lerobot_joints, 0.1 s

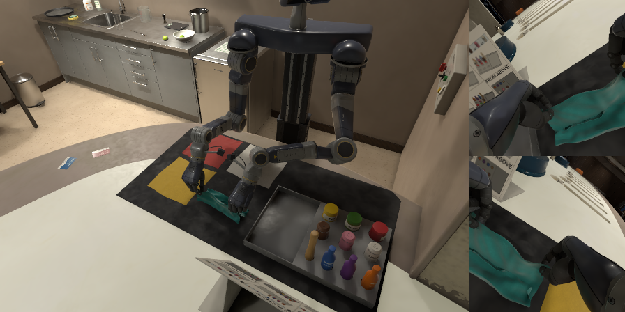R joints 27 14 -20 96 10 -71 4, 521 -240 70, 2 12 -99, 99 -13 0, 0, tips 17 39 124, 19 53 124, 7 45 63, -11 43 56, -22 42 51. L joints 7 52 -76 72 22 -62 60, 555 -67 71, -2 -12 -99, -99 16 0, 0, tips 17 -40 123, 18 -54 124, 6 -45 63, -10 -43 56, -22 -42 51. Torso joints 790. Base. Camera 1193 233 989, -67 -31 -67, -38 92 -4
{"right_j1.pos": 26.6, "right_j2.pos": 13.6, "right_j3.pos": -20.0, "right_j4.pos": 95.8, "right_j5.pos": 9.6, "right_j6.pos": -71.0, "right_j7.pos": 4.2, "right_grip.pos": 0, "right_thumb_x.pos": 17.0, "right_thumb_y.pos": 38.9, "right_thumb_z.pos": 123.7, "right_index_x.pos": 19.0, "right_index_y.pos": 52.7, "right_index_z.pos": 124.5, "right_middle_x.pos": 6.5, "right_middle_y.pos": 45.1, "right_middle_z.pos": 62.6, "right_ring_x.pos": -10.5, "right_ring_y.pos": 42.6, "right_ring_z.pos": 56.0, "right_little_x.pos": -21.9, "right_little_y.pos": 41.9, "right_little_z.pos": 50.9, "left_j1.pos": 7.4, "left_j2.pos": 51.9, "left_j3.pos": -76.3, "left_j4.pos": 71.9, "left_j5.pos": 22.2, "left_j6.pos": -61.9, "left_j7.pos": 60.3, "left_grip.pos": 0, "left_thumb_x.pos": 16.5, "left_thumb_y.pos": -40.5, "left_thumb_z.pos": 123.1, "left_index_x.pos": 18.4, "left_index_y.pos": -54.2, "left_index_z.pos": 124.4, "left_middle_x.pos": 6.3, "left_middle_y.pos": -45.0, "left_middle_z.pos": 62.6, "left_ring_x.pos": -10.4, "left_ring_y.pos": -42.6, "left_ring_z.pos": 55.8, "left_little_x.pos": -21.8, "left_little_y.pos": -42.2, "left_little_z.pos": 50.7, "t1.pos": 790.3, "forward.pos": 0.0, "left.pos": 0.0, "turn_left.pos": 0.0}

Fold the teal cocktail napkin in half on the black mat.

{"right_j1.pos": 26.2, "right_j2.pos": 15.6, "right_j3.pos": -20.0, "right_j4.pos": 96.5, "right_j5.pos": 9.8, "right_j6.pos": -72.9, "right_j7.pos": 5.0, "right_grip.pos": 0, "right_thumb_x.pos": 17.3, "right_thumb_y.pos": 54.4, "right_thumb_z.pos": 117.6, "right_index_x.pos": 19.8, "right_index_y.pos": 39.1, "right_index_z.pos": 118.4, "right_middle_x.pos": 6.5, "right_middle_y.pos": 44.8, "right_middle_z.pos": 63.3, "right_ring_x.pos": -10.6, "right_ring_y.pos": 42.4, "right_ring_z.pos": 55.9, "right_little_x.pos": -21.4, "right_little_y.pos": 41.9, "right_little_z.pos": 50.8, "left_j1.pos": 6.9, "left_j2.pos": 53.7, "left_j3.pos": -75.4, "left_j4.pos": 72.1, "left_j5.pos": 23.7, "left_j6.pos": -63.4, "left_j7.pos": 59.6, "left_grip.pos": 0, "left_thumb_x.pos": 17.3, "left_thumb_y.pos": -55.2, "left_thumb_z.pos": 117.2, "left_index_x.pos": 19.4, "left_index_y.pos": -40.4, "left_index_z.pos": 118.4, "left_middle_x.pos": 6.3, "left_middle_y.pos": -45.0, "left_middle_z.pos": 62.5, "left_ring_x.pos": -10.7, "left_ring_y.pos": -42.8, "left_ring_z.pos": 55.6, "left_little_x.pos": -21.3, "left_little_y.pos": -42.2, "left_little_z.pos": 50.5, "t1.pos": 789.8, "forward.pos": 0.1, "left.pos": -0.1, "turn_left.pos": 0.0}
